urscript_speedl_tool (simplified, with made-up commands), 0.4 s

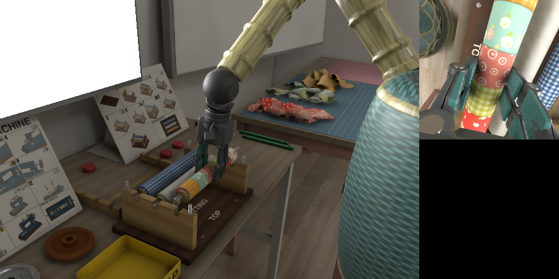R 24 493 900, -7 100 3, -87 -8 49, 41. Base. Camera 1394, 2 41 91, 100 -4 0

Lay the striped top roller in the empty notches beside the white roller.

speedl(in_tool([-0.001, -0.003, 0.028, -0.01, 0.11, 0.01]), a=5)
rq_move(189)
set_base([0.000, 0.000, 0.000])
